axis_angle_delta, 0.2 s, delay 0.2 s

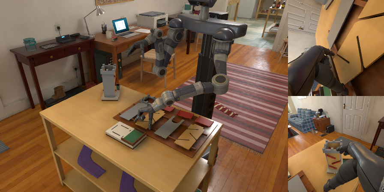R 438 -242 320, 58 36 -73, 64 -76 13, 96, tips 15 -12 123, 21 106 124, 4 106 125, -13 107 122, -28 104 102. L 657 129 32, 49 11 -87, -25 97 -2, 72, tips 15 12 123, 15 -106 124, 6 -44 75, -10 -41 66, -21 -39 60. Base. Camera 1285 977 839, -52 -69 -50, -80 60 0

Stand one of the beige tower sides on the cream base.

right position: 0.0 0.0 0.0
left position: 0.1 0.1 -0.9; rotation: -0.69 -0.72 0.03 0.4; gripper: 7.2; thumb: 0.1 0.0 -0.1; index: 0.0 0.0 0.0; middle: 0.0 0.0 0.1; ring: 0.0 0.0 0.1; little: 0.0 0.0 0.0
base: 0.0 0.0 0.0
